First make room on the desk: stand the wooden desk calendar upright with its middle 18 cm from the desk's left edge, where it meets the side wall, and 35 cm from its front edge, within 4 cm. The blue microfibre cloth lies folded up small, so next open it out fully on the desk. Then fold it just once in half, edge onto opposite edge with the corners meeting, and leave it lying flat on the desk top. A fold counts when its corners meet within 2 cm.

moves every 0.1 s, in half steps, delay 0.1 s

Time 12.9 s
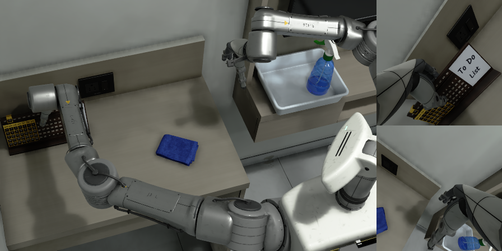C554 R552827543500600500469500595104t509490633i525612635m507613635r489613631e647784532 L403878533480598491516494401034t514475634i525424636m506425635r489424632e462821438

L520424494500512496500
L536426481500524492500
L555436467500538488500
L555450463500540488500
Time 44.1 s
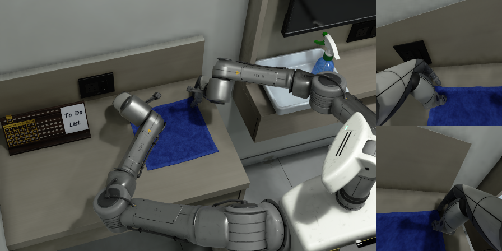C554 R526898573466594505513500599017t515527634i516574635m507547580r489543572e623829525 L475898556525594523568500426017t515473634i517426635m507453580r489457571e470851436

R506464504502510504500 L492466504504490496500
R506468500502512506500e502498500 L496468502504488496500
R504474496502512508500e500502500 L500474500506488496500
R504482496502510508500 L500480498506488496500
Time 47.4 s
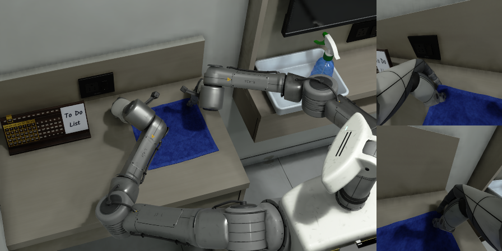C554 R524899572462591514535500594008t516533634i517568635m507547580r489543572e616828521 L473899554525591532583497444008t516467634i517431635m507453580r489457571e472855434

Rt500504500i500496500 Lt500497500i500504500
R502498498t501504500i501496500 Li500504500
Rt501504500i501496500 Lt500497500i500504500
Rt501504500i501496500 Li500504500
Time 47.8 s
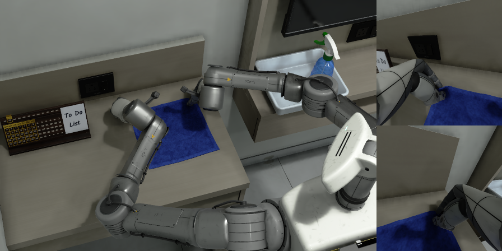C554 R524899572462591514535500594001t516538634i517563635m507547580r489543572e616828522 L473899554525591532583497444002t516463634i517436635m507453580r489457571e472855434

Rt501504500i500496500 Lt500497500i500504500
Rt501504500i500496500 Lt500497500i500505500
Rt501504500i500495500 Li500505500
Rt501504500i501495499 Lt501497501i501505500
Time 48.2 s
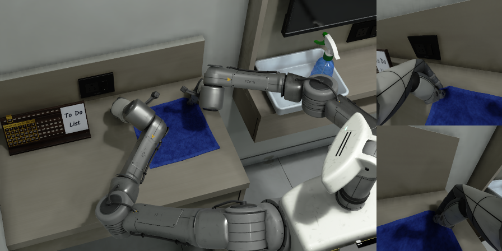C554 R524899572462591515535500594000t517541634i518559636m507547580r489543572e616828521 L473899554525591532583497444000t517460634i517440636m507453580r489457571e472855434

Rt501505500i501494499 Li501505499
Rt501505500i501495499 Lt501495500i501506498
Rt501506500 Lt501493499
Rt501505498i501496499 Lt501492499
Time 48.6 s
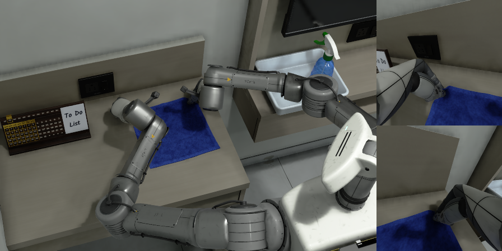C554 R524899572462591515535500594000t517544635i518556636m507547580r489543572e616828521 L473899554525591532583497444000t517459635i518443636m507453580r489457571e472855434

R502496498500498500500t501510496i501492497m500500498r500500498 L502496498t501492497i501506498
R504486494500494500500t502518493i502484494m500500496r500500497 L502486494500504502500t502482493i503518493m500500497r500499497
R508474490498492500500t502520493i503482493r500500497 L504474490502508502500t504470486i506530486r500500497
R508470490498492500500t502520493i503481492m500500497r500500497 L504470488502510502500t505462481i508536480m500500496r500500497
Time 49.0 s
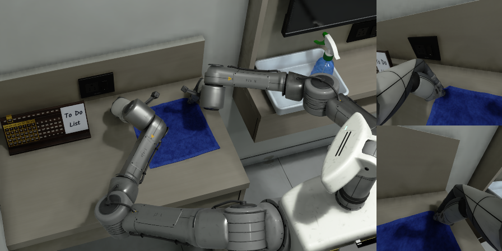C554 R524898572462591514533500594000t518545635i518556636m507547578r489543570e617828522 L473898554525591532582497443000t517458635i518443636m507453580r489457571e472855433

R506472492498492502500t503521492i504481492m500500497r500500497 L504474488500508500500t505462481m500500497r500500497
R504482494498494502500t503523491i504479491m500500497r500500497 L502484492500506500500t505462481m500500497r500500497
Rt503526489i503475488m500500497r500500497 Lt505462481m500500497r500500497
Rt504530487i506472486m500500497r500501497 Lt505462481m500500497r500499497
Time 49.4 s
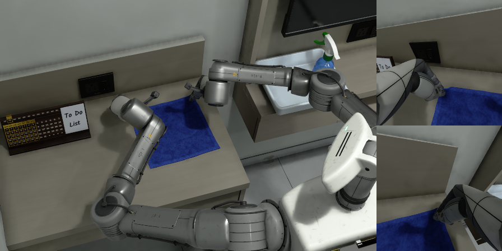C554 R525894570460591510528501596000t518545635i518555636m507547574r489543566e621825525 L473893552526591531579498438000t517458635i518444636m507453575r489456567e469852431

Rt501507497i501494498m500500497r500501497 Lt505462481m500500497r500499497
Rt501510496i501491497m500501499r500502499 Lt505462481m500500497r500499497
Rt501512496i502489496m500500501r500501501 Lt505462481m500500497r500499497
Rt502520492i503480492m500501499r500501499 Lt505462481m500499497
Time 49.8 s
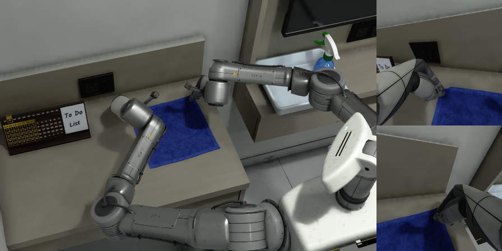C554 R525894570460591510528502596000t517545635i518556636m507547571r489545563e621825525 L473894552526591531578498438000t517458635i518444636m507453571r489455563e469852431

Rt503515494i503486494m500500497r500501497 Lt505462481r500499498
Rt501507497i500493497r500501497 Lt505462481m500499498r500499499
Rt501502499i498499499m500501499r500501499 Lt505462481m500499499
Rt501504498i499496498m500500502r500499502 Lt505462481
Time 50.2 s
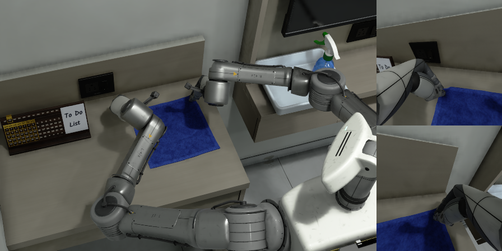C554 R525894570460591510528502596000t518545634i519556636m507548569r489546561e621825525 L473894552526591531578498438000t517458635i518444636m507452568r489454560e469852431

R502496504500504500500t501503498i501497499m500500503r500499503 Lt505462481
R498494520496510502500t500497499i500503500m500499505r500498505 Lt505462481
R495492528494512502500t498488500i498512501m500499508r500499506 Lt505462481
R501494526498508500500t498485500i498516500m500499508r500499506 Lt505462481
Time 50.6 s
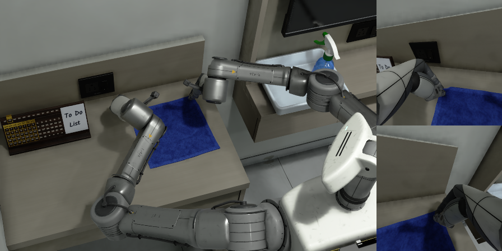C554 R524893573460591510532504595000t517543634i519558636m507547573r489545565e620825524 L473894552526591531578498438000t517458635i518444636m507451568r489454560e469852431

R508498520m500500506r500499505 Lt505462481
R510500514 Lt505462481
R510506510i499502500 Lt505462481
R506514506r500500501 Lt505462481
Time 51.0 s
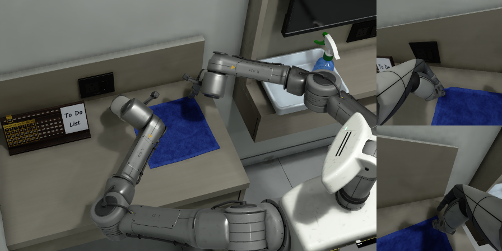C554 R525893577461591511534504594014t515529634i517573636m507547580r489543571e618825523 L473894552526591531578498438000t517458635i518444636m507451568r489454560e469852431

R504520500t500500501 Lt505462481
R502520498 Lt505462481
R502516496t500501500 Lt505462481
R500510492 Lt505462481
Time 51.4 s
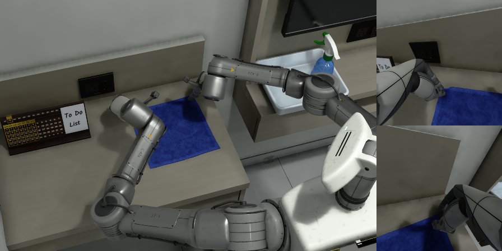C554 R525897578461591511534504594015t515529634i516573636m507547581r489543571e617827522 L473894552526591531578498438000t517458635i518444636m507451568r489454560e469852431

R500504488 Lt505462481
R500500488 Lt505462481
R500498488 Lt505462481
R498498490 Lt505462481
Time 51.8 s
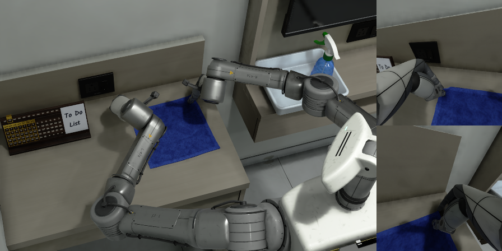C554 R524899576461591511534504594014t515530634i516573636m507547581r489543571e616828522 L473894552526591531578498438000t517458635i518444636m507451568r489454560e469852431

R500498492 Lt505462481
Lt505462481
Ri500499500 Lt505462481
Lt505462481
Lt505462481
Rt500502501i500496500 Lt505462481
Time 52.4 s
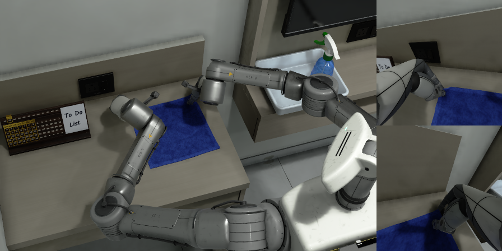C554 R524899575461591511534504594014t515530634i516572636m507547581r489543571e616828522 L473894552526591531578498438000t517458635i518444636m507451568r489454560e469852431

R502496496t500504501i500494500 Lt505462481
Rt501504500i501493499 Lt505462481
Rt501506500i501493500 Lt505462481
R502498498t501506500i501494500 Lt505462481
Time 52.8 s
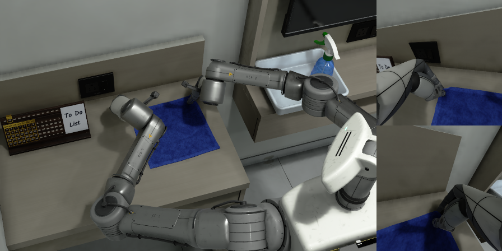C554 R524899575461591511534504594008t516533635i517567636m507547581r489543571e616828522 L473894552526591531578498438000t517458635i518444636m507451568r489454560e469852431

Lt505462481
Rt501505500i500494500 Lt505462481
Rt501506500i500494500 Lt505462481
Rt501506500i501494500 Lt505462481
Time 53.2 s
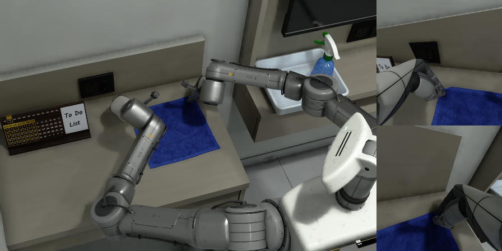C554 R524899575461591511534504594000t517540635i517560636m507547581r489543571e616828522 L473894552526591531578498438000t517458635i518444636m507451568r489454560e469852431

Rt501506499i501493498 Lt505462481
Rt501507499i501493498 Lt505462481
Ri500497499 Lt505462481
Rt501507498i501492498m500500499r500500499 Lt505462481
Rt501511496i502488496m500500496r500500497 Lt505462481
Rt501510496 Lt505462481
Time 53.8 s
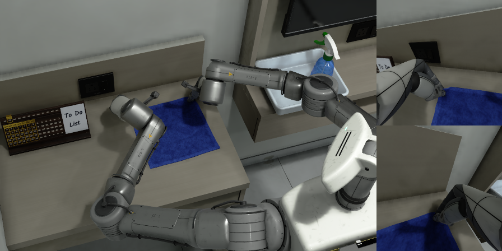C554 R524899575461591511534504594000t517543635i517559637m507547580r489543571e616828522 L473894552526591531578498438000t517458635i518444636m507451568r489454560e469852431

Rt501511497m500500496r500500497 Lt505462481
R502498496t501511497m500500497r500500497 Lt505462481
Rt501511497m500500497r500500497 Lt505462481
R502498496t501510497m500500497r500500497 Lt505462481
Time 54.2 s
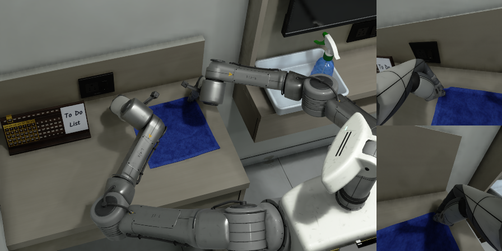C554 R524899575461591511534504594000t517543635i518558636m507547575r489543567e616828522 L473894552526591531578498438000t517458635i518444636m507451568r489454560e469852431

Rt501510497m500500497r500501497 Lt505462481
Rt501510497m500500497 Lt505462481
Rt501510497m500501497r500501498 Lt505462481
Rt501510497r500501498 Lt505462481
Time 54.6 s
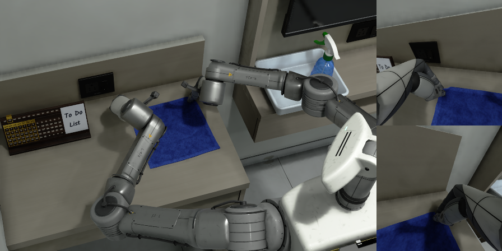C554 R524899575461591511534504594000t517543635i518558636m507547571r489544563e616828522 L473894552526591531578498438000t517458635i518444636m507451568r489454560e469852431

Rt501510497 Lt505462481
Rt501510497r500501499 Lt505462481
Rt501510497 Lt505462481
Rt501510497 Lt505462481
Rt501510497 Lt505462481
Rt501510497 Lt505462481
R504492494t502516494i503483494m500500501r500500501 Lt505462481
R506482490502496500500t503527488i505472487 Lt505462481
R508472486502492500500t505537481i508462480 Lt505462481
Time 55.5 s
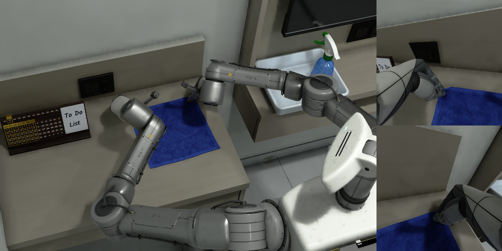C554 R524899574461591511534504594000t517543635i518558636m507548570r489546562e616828522 L473894552526591531578498438000t517458635i518444636m507451568r489454560e469852431

R508470486502490500500t505537481m500500499r500500499 Lt505462481
R506476488502492500500t505537481i507463479m500500498r500501498 Lt505462481
R504486494502496500500t505537481 Lt505462481
Rt505537481m500500498 Lt505462481
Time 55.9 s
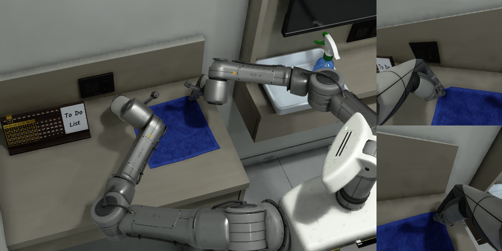C554 R525894572460591510529502596000t517543635i518557636m507548570r489546561e621825525 L473894552526591531578498438000t517458635i518444636m507451568r489454560e469852431

Rt505537481 Lt505462481
Rt505537481 Lt505462481
R506490494500496500500t505537481 L506488494500504500500t505462481
R512474482500486498500t505537481 L510470484498512500500t505462481
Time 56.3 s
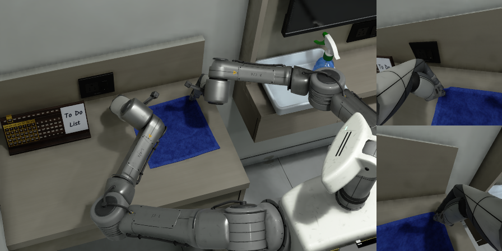C554 R525893572460591510528502596000t517544635i518557636m507548568r489547560e621824525 L473894552526591531578498438000t517458635i518444636m507451568r489454560e469852431

R519458470500476498500t505537481 L515456470498522502500t505462481
R525450460498468498500t504536481e556484525 L519448460498532502500t505462481
R525452454498462498500t504536481e562482525 L519452454498538502500t505462481
R525462454500460498500t504536481e556484521 L519460456500540502500t505462481e471446461
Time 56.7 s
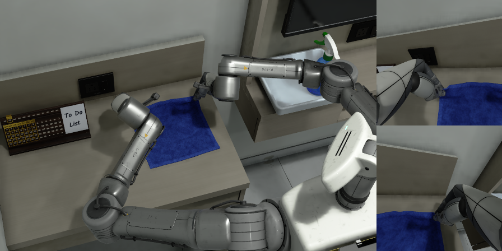C554 R528886566461592504513501599000t517544635i518557636m507548568r489547560e630821529 L476886546530592526569498427000t517458635i518444636m507451568r489454560e465846426

R523472456502462498500t504536481 L519470456500540502500t505462481
R521474458500462498500t504536481 L519474456500538502500t505463481
R521482458500460498500t505536481 L519482456500538500500t505463481
R521486458500460500500t505536482 L519488458500540500500t505464481
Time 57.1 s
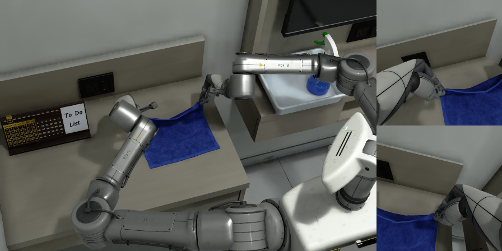C554 R533879556463593493482500598000t518545635i518557636m507548568r489547560e641817533 L480879536534593516543500409000t517457635i518445636m507451568r489454560e459835417

R521496458500460500500t505536482 L519496458500540500500t505464481
R521508458500460500500t505536481 L519506458500540502500t505464481
R521520458500462500500t505536481 L517518458500538502500t505464481
R519530458500462500500t505536481 L519528458500538500500t505464481
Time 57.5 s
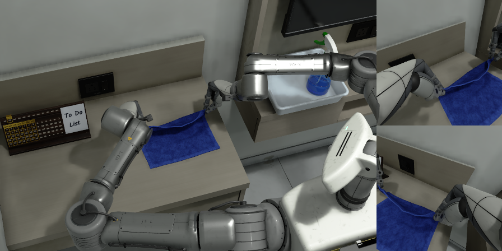C554 R537880546467593484454499589000t518545635i518558636m507548568r489547560e650816535 L484880527536593506515500401000t517456635i518444636m507451568r489454560e457827411

R519538456498460498500t505536481 L519536458500538500500t505464481
R521542454500460498500t505535481 L521540456498540502500t505464481
R521544452500462500500t505535481 L521542454498540502500t505464481
R521546448500462500500t505535482 L523544450500538502500t505464481
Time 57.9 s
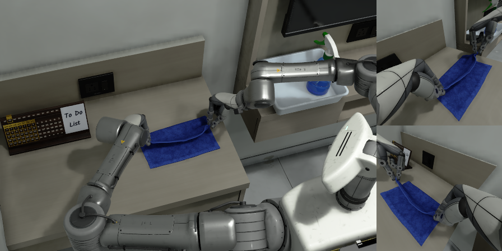C554 R541888537474594476431499573000t518545634i518558636m507548568r489547560e656820535 L488888518535593495487500401000t517456635i518444636m507451568r489454560e456826408

R519544450500466498500t505535482 L523544452500534502500t505464481
R515538458500472498500t505535482 L519538460500528502500t505464482
R511524470500482500500t505535482 L513524472500520502500t505464482
R508512484500492500500t505535482 L506510486t505464482
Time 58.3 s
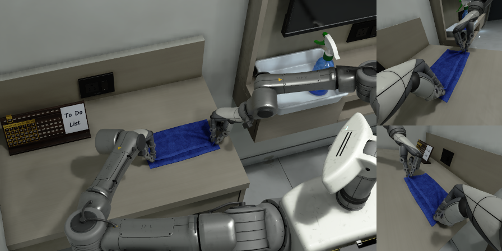C554 R544896528481594472418500557000t518545634i518558636m507548568r489547560e658825534 L491896509533594489466500406000t517456635i518444636m507451568r489454560e457829406

Rt505535482 L504500496t505464481
Rt505535482 Lt505464482
Rt505535482 Lt505464482
Rt505535482 Lt505464482
Rt505535482 L502498498t505464482
Rt505535482 Lt505464482
R502498494t505535482 Lt505464482
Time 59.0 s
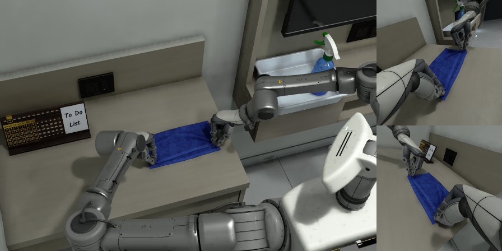C554 R545898526482594471416500554000t518545634i518558636m507548568r489547560e659826534 L492898507532594487462500407000t517456635i518444636m507451568r489454560e457830406

R504496490t505535482 L502496496t505464482
R506496486t505535482 L504496494t505464482
R508496488t505535482 Lt505465482
R506496490t505535482 Lt505465482
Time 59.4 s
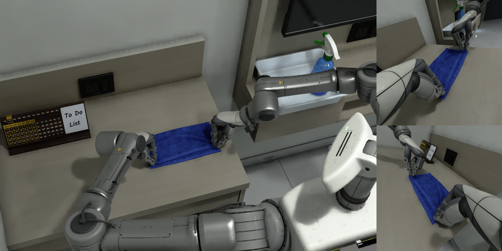C554 R545898525482594471416500554000t518545634i518558636m507548568r489547560e659826534 L492898507532594487462500407000t517456635i518444636m507451568r489454560e457830406

Rt505535482 Lt505465482
Rt505535482 Lt505465482
Rt505535482 L502496498t505465482
Rt505535482 Lt505465482
R500484506t505535482 L500484506t505464482
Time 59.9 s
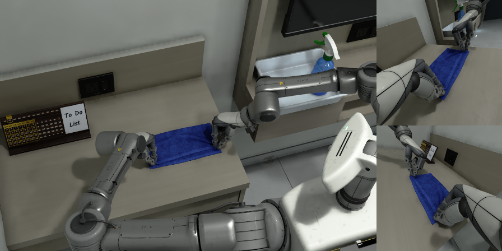C554 R545898524482594471416500554000t518545634i518558636m507548568r489547560e659826534 L492898507532594487462500407000t517456635i518444636m507451568r489454560e457830406

R496468516t505535482 L498466516t505465482
R496452520t505535482 L496452520t505465482
R498446512t505535482 L496446516t505464481
R502448500t505535482 L498446508t504464481
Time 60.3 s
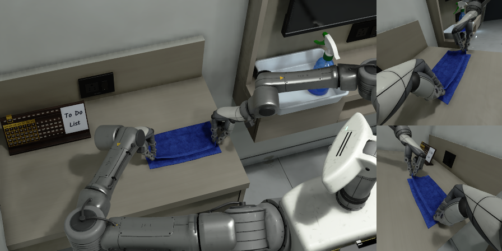C554 R545892527482594471416500554000t518545634i518558636m507548568r489547560e659822535 L491892509532594487462500407000t517456635i518444636m507451568r489454560e456828407

R504456490t505535482 L502454500t505464481
R504470492t505535482 L502470498t505464481
R504486494t505535482 Lt505465482
Rt505535482 Lt504464482
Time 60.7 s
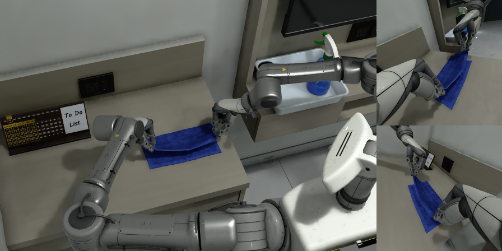C554 R545883526482594471416500554000t518545634i518558636m507548568r489547560e660817535 L491883511531594487462500407000t517456635i518444636m507451568r489454560e456824408

Rt505535482 L504498498t504465482
Rt505535482 Lt504464481
Rt505535482 Lt504464481
Rt505535482 Lt504464481
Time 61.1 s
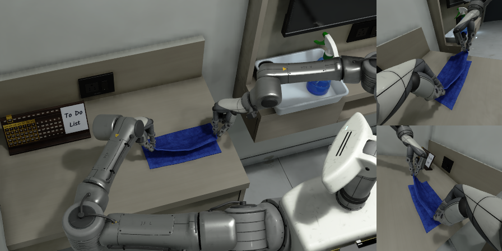C554 R545883526482594471416500554000t518545634i518558636m507548568r489547560e660817535 L491883511532594487462500407000t517456635i518444636m507451568r489454560e456823408

Rt505535482 Lt504464482
Rt505535482 Lt504464482
Rt505535482 Lt504464481
Rt505535482 Lt504464481
Rt505535482 Lt504464481
Rt505535482 Lt504465482
Rt505535482 Lt504465482
Rt505535482 Lt504464482
Rt505535482 Lt504465482
Rt505535482 Lt504465482
Rt505535482 Lt504465482
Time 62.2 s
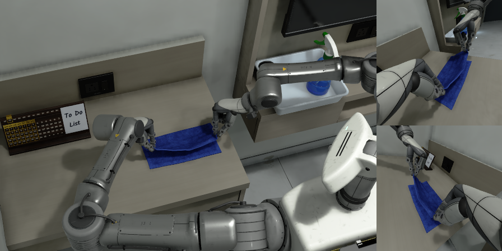C554 R545883526482594471416500554000t518545634i518558636m507548568r489547560e660817535 L491883510532594487462500407000t517456635i518444636m507451568r489454560e456823408

Rt505535482 Lt504465482
Rt505535482 Lt504465482
Rt505535482 Lt504464482
Rt505535482 Lt504464482
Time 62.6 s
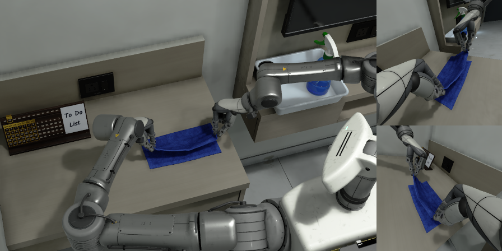C554 R545883526482594471416500554000t518545634i518558636m507548568r489547560e660817535 L491883510532594487462500407000t517456635i518444636m507451568r489454560e456823408

Rt505535482 Lt504465482
Rt505535482 Lt505464481
Rt505535482 Lt504464481
Rt505535482 Lt504464482
Rt505535482 Lt504464482
Rt505535482 Lt504465482
Rt505535482 Lt504465481
Rt505535482 Lt504464481
Rt505535482 Lt504464482
Rt505535482 Lt504465482
Rt505535482 Lt504465482
Rt505535482 Lt504464482
Rt505535482 Lt504464482
Rt505535482 Lt504465482
Rt505535482 Lt504465482
Rt505535482 Lt504464482
Rt505535482 Lt504465482
Rt505535482 Lt504465482
Rt505535482 Lt504464482
Rt505535482 Lt504464482
Rt505535482 Lt504465482
Rt505535482 Lt504465482
Rt505535482 Lt504465482
Rt505535482 Lt504465482
Rt505535482 Lt504464482
Rt505535482 Lt504464481
Rt505535482 Lt504464481
Rt505535482 Lt504464481
Rt505535482 Lt504464481
Rt505535482 Lt504464482
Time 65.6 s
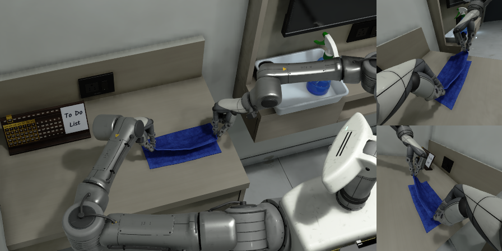C554 R545883526482594471416500554000t518545634i518558636m507548568r489547560e660817535 L491883510532594487462500407000t517456635i518444636m507451568r489454560e456823408

Rt505535482 Lt504464481
Rt505535482 Lt504464481
Rt505535482 Lt504464481
Rt505535482 Lt504464482
R504502496t505535482 L502500496t504464482
R506512490t505535482 L504512490t504464481
R508524482t505535482 L508524482t504464481e500504494
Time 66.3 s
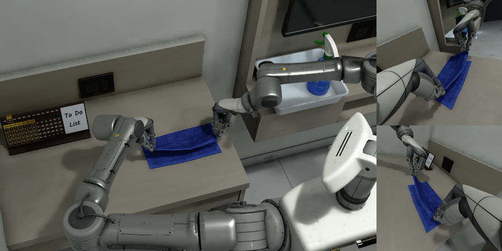C554 R545883526482594471416500554000t518545634i518558636m507548568r489547560e660817535 L491883510532594487462500407000t517456635i518444636m507451568r489454560e456823407

R508532480t505535482 L508532480t504464482
R508534484t505535482 L506532480t504464482
R506534490t505535482 L506534482t504464481
R504534492t505535482 L508536484t504464481
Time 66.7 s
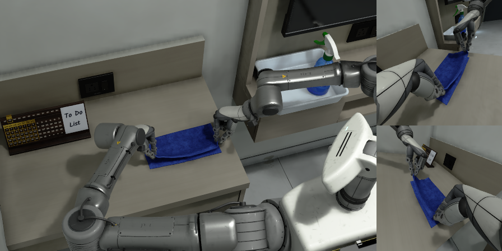C554 R546889523482594471416500554000t518545634i518558636m507548568r489547560e661821535 L492888507532594487462500407000t517456635i518444636m507451568r489454560e456825405

R504534494t505535482 L506534488t504464481
R504528496t505535482 L504528490t504464481
R504516498t505535482 L504514496t504464481
R502504498t505535482 Lt504464481
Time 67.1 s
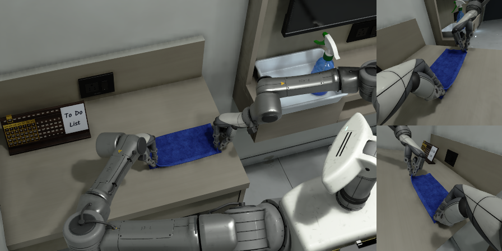C554 R546897522482594471416500554000t518545634i518558636m507548568r489547560e660825534 L493897504532594487462500407000t517456635i518444636m507451568r489454560e456828404

Rt505535482 L502498498t504464482
Rt505535482 Lt504464482
Rt505535482 Lt504464482
Rt505535482 Lt504464482
Rt504534483i507463480 Lt504466482i507534481
R504498498t502521490i504476489m500500503r500499502 Lt502479490i504521490m500501503r500501503
Rt498497498i500502498m500499506r500497507 L502498498t499502497i500497498m500501506r500503507
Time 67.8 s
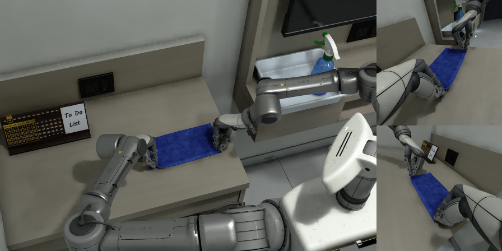C554 R546898522482594471416500554000t518545634i518558636m507548568r489547561e660826534 L493898504532594487462500407000t517456635i518444636m507451568r489454560e456828403

Rt497482500i498516499m500497509r500498507 Lt497517500i498478501m500501511r500503508
Rt497479500i498519499m500499509r500499506 Lt497519500i498478500m500501509r500502507
Rt497482501i498517500r500499505 L502496498t497517501i498482500r500500505
Rt499493500i500507500m500501503 Lt499506500i500495499
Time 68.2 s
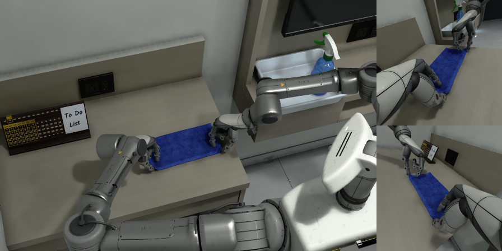C554 R547898522482594471416500554010t515532634i517570635m507546577r489544568e660826534 L493898504532594487462500407012t515469634i517428636m507453578r489457568e456828403

Rt500499500i500501500 Li500501500m500500501
Rt500501500i500499500 L502498498t500499500
R504498496t500501500 L502498496
R506498494t500501500 L500498494
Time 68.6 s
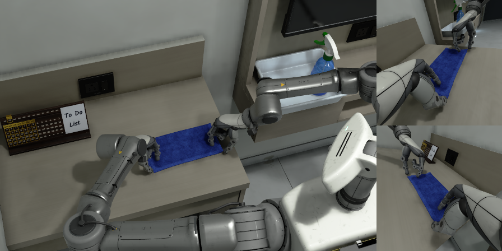C554 R547898522482594471416500554020t514525634i516577635m507547580r489543571e660826534 L493898504532594487462500407020t514475634i516424635m507453580r489457571e456828403

R508498494 L500498494
R508498494 L500496494
R508496494 L500496492
R508494496 L500494492
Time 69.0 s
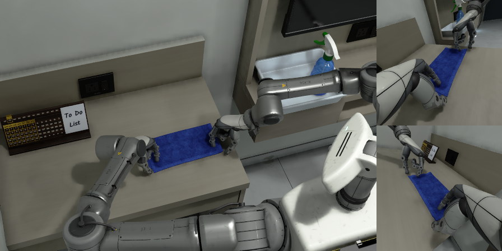C554 R548898521482594471416500554020t514526634i516576635m507547580r489543571e661825534 L492897503532594487462500407020t514475634i516424635m507453580r489457571e456827402

R508492496 L500492492
R508486494 L498486492
R512468492 L496468488
R516448490 L494448484
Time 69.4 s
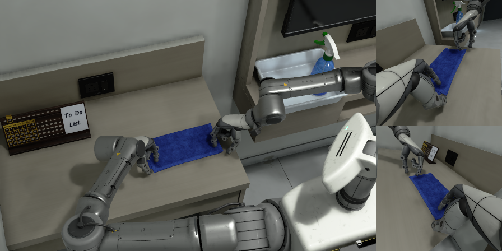C554 R549895520482594471416500554020t514526634i516576635m507547580r489543571e662824534 L492895501532594487462500407020t514475634i516424635m507453580r489457571e456826401

R524434486502504500500 L484432476502496502500
R530428487504508498500 L473426467502492504500
R534428485506510496500 L463428463502488506500
R536430487506512494500 L459430465502486508500
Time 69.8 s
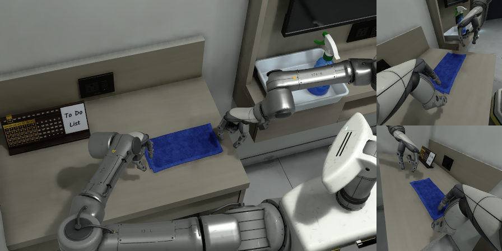C554 R554882518481595474418499557020t514526634i516576635m507547580r489543571e667816535 L487882496530595490466500406020t514475634i516424635m507453580r489457571e455815394

R538432489506514494500 L457430465502486506500
R536434491504514494500 L461432469502486506500
R530446491504512496500 L468446475500488504500
R524460494502508498500 L476460482500492504500
